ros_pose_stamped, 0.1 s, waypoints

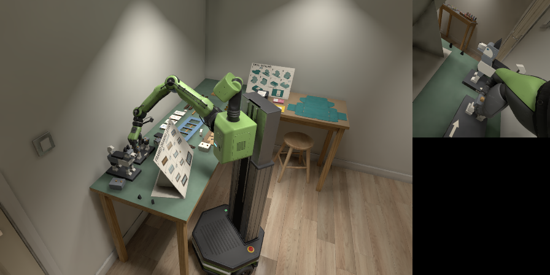R 494 -392 101, -3 8 -100, 70 71 4, 9, tips 15 30 124, 16 64 125, 6 45 63, -10 43 56. Base. Camera 641 946 1072, -35 -75 -57, -91 41 2
pose: {position: {x: 0.4938, y: -0.3919, z: 0.1010}, orientation: {x: -0.380, y: -0.924, z: -0.032, w: 0.027}}
gripper: {position: 0.0092}
thumb: {thumb_x: 0.0148, thumb_y: 0.0302, thumb_z: 0.1241}
index: {index_x: 0.0157, index_y: 0.0641, index_z: 0.1253}
middle: {middle_x: 0.0065, middle_y: 0.0446, middle_z: 0.0628}
ring: {ring_x: -0.0101, ring_y: 0.0430, ring_z: 0.0555}
base: {forward: 0.0000, left: 0.0000, turn_left: 0.000}

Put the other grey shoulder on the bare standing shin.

pose: {position: {x: 0.4944, y: -0.3914, z: 0.0997}, orientation: {x: -0.380, y: -0.924, z: -0.032, w: 0.028}}
gripper: {position: 0.0000}
thumb: {thumb_x: 0.0161, thumb_y: 0.0374, thumb_z: 0.1226}
index: {index_x: 0.0165, index_y: 0.0571, index_z: 0.1236}
middle: {middle_x: 0.0065, middle_y: 0.0447, middle_z: 0.0628}
ring: {ring_x: -0.0100, ring_y: 0.0431, ring_z: 0.0554}
base: {forward: 0.0001, left: 0.0000, turn_left: -0.001}
